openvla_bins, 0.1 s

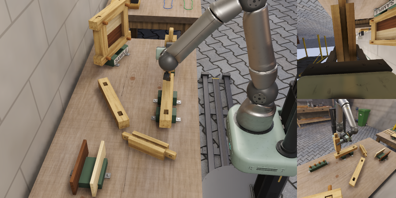R 96 -221 1414, 9 -35 93, -100 -6 7, 50. Base. Camera 1006, 0 -76 -65

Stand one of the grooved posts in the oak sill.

128 128 128 128 128 128 92 128 128 128
